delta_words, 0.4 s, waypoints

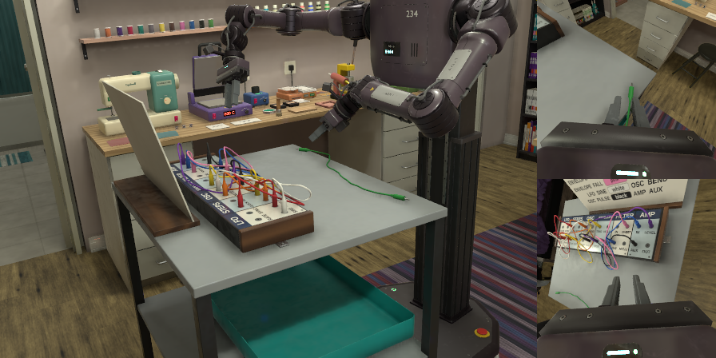R -129 292 1527, -8 83 -55, -66 37 66, 22. L 122 432 1602, -65 68 35, 47 0 88, 19. Base. Camera 491, -2 33 94, 100 6 0

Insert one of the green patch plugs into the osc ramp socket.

R left 16 up 5 away 71 tipaway 1 ccw 33 tipleft 16 L right 7 down 6 away 6 tipaway 0 B500500500
